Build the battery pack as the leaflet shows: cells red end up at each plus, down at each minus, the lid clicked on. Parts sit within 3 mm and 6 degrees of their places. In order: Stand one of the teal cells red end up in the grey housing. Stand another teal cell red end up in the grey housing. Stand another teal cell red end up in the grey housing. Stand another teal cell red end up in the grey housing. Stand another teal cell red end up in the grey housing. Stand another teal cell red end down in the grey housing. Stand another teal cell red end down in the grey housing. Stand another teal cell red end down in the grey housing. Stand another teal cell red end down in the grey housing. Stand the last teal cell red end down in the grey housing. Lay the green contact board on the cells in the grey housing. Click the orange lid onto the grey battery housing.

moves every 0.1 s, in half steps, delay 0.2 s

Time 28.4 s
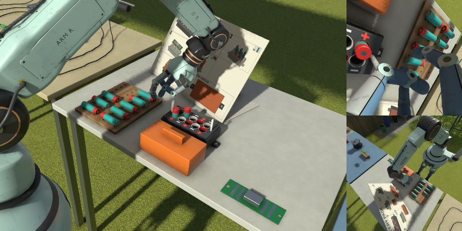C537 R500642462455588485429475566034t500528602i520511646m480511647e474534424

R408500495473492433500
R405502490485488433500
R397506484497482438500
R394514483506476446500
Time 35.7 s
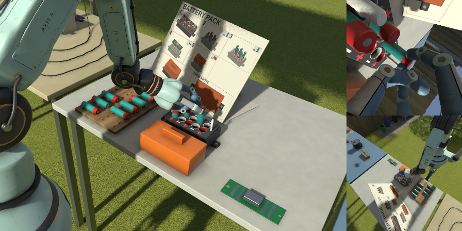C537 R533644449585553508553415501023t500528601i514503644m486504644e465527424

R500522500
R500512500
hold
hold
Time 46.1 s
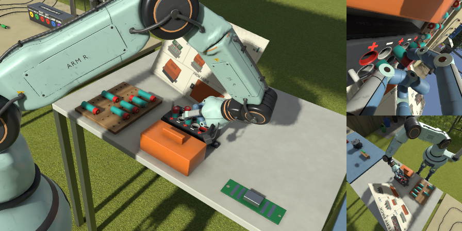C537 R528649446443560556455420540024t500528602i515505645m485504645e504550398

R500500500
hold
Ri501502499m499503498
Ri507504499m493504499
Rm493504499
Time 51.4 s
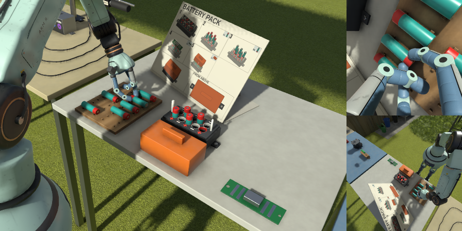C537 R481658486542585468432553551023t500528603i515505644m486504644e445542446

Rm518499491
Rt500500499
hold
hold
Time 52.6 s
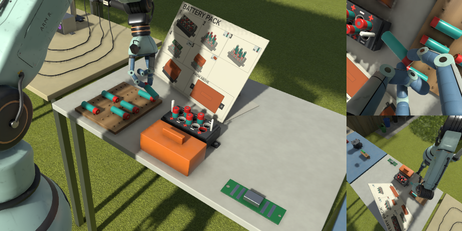C537 R498636472501592461426526562023t500528602i515506644m486502644e462532432

R586480433539512570500
R580484435549510562500
R578486436561510554500
R580486433569510545500
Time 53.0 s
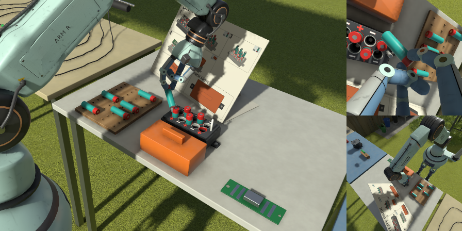C537 R513632460454587484431477569023t500528602i515505644m486502644e479536422

R580488429572512534500
R580494429573514525500
R567510441557514515500
R548522458538510507500
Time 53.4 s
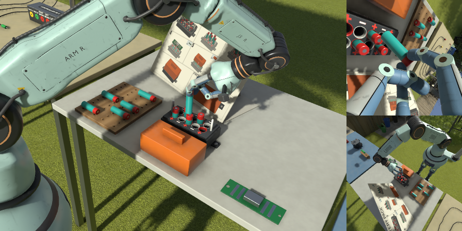C537 R532628444429562535453423543023t500528602i515505644m486502644e503549400

R523518480520506502500
hold
R500500500
hold
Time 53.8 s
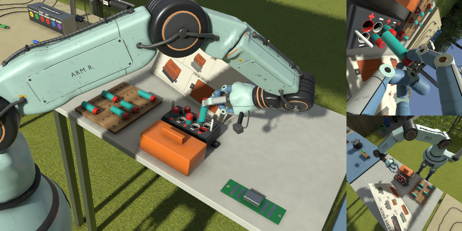C537 R539631439430551549458414530023t500528602i515505644m486502644e508556394

R500500500499498498500
R500502500505494494500
R502504499508490491500
R502504499511490488500
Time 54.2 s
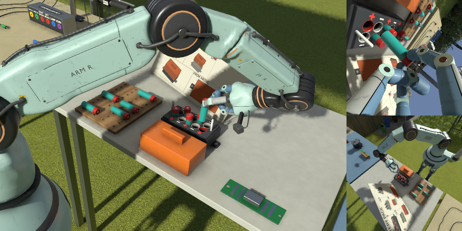C537 R539631439430552548457415529023t500528602i515505644m486502644e508556394

R502506499511490488500
R501514497506494494500
R500522500
R500528500
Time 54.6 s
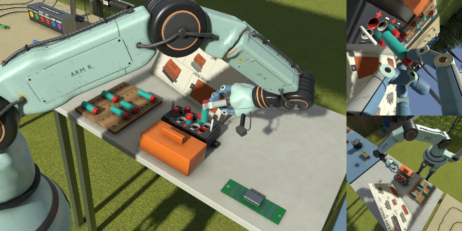C537 R539633438430554547448417519023t500528602i515505644m486502644e509556394

R500530500
R500526500
R500520500
R500516500
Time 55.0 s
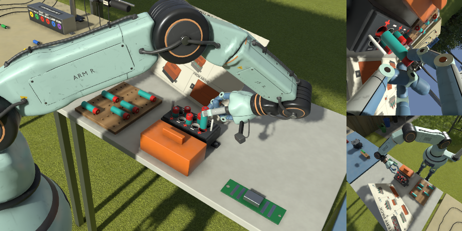C537 R539639438430554547448416519023t500528602i515505644m486502644e510560394

R500516500
R500522500
R500530500
R500534500
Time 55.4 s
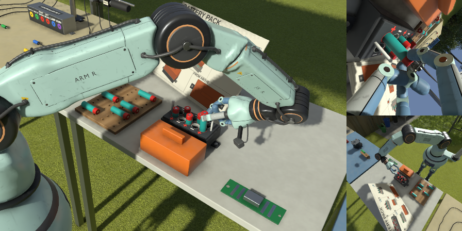C537 R539643438430554547448417519023t500528602i515505644m486502644e511563395

R500530500
R500522500
R500512500
R500506500
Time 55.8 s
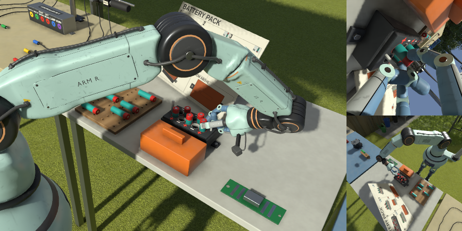C537 R539649438430554547448416519023t500528602i515505644m486502644e512567395

hold
hold
Rt500500501i507504499m493504499
hold
Ri507504499m493504499
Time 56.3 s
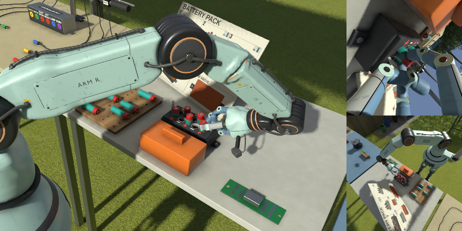C537 R539650438430554547448417519023t500528602i515506644m486502644e512567395

Rt500500498i509505500m491505500
Ri503503502m496505502
Ri500502503m499504503
Ri496500503m503503503
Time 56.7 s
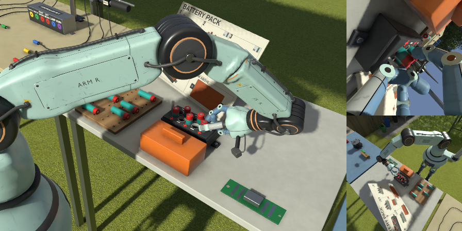C537 R539650438430554547448417519037t500528601i524511643m477508643e512567395

hold
Rt500500501
hold
Rt500500502
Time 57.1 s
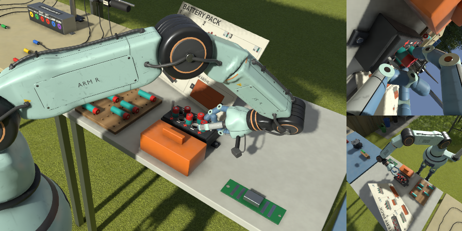C537 R539650438430554547448417519034t500528601i520511646m480511646e512567395

hold
R498496501
R494472506497498499500
R485448517489496497500
R461444548464488492500
R436456575439482486500
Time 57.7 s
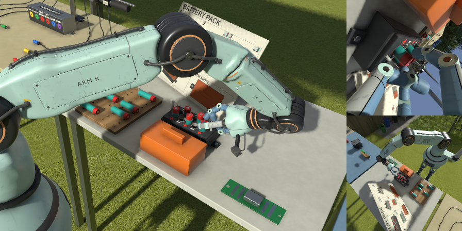C537 R538646439430555546448417520034t500528603i520511646m480511646e510562397

R425470587427484475500
R428484584427488467500
R428492579432490456500
R432496576437492446500
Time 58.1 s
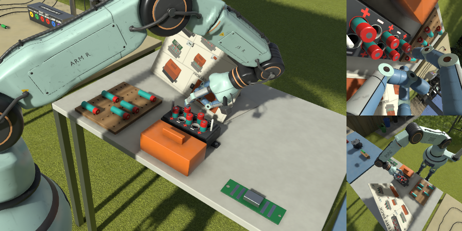C537 R525638454437577508434441547033t500528603i520511646m480511646e494548416

R429496575447496437500
R425500576457496430500
R422500579470494424500
R419506582484492421500
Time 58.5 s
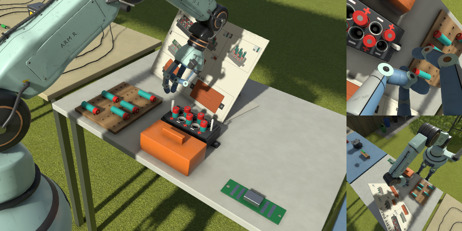C537 R511638469475591467418498558034t500528603i520511646m480511646e473542433

R412518586497490423500
R413532584508486432500
R438546562508488453500
R467552536506494473500
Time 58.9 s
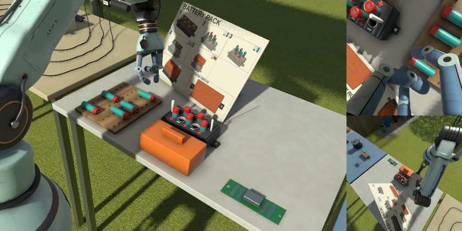C537 R496640485523588457426544551033t500528603i520511646m480511646e456540442

R488534514503498489500
R497512503
hold
hold
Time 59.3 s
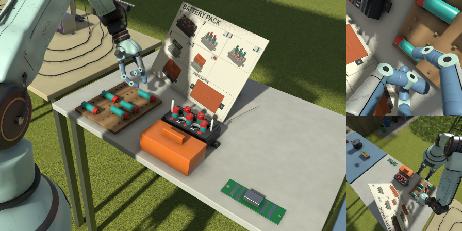C537 R488649495546581463436559549033t500528603i520511646m480511646e446546449

R501514497502498499500
R499528498
R500532500
R500530500
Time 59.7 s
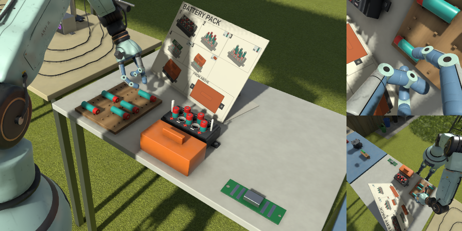C537 R488651494547581464436559549033t500528603i520511646m480511646e446547449

R500524500
R500518500
hold
R500502500
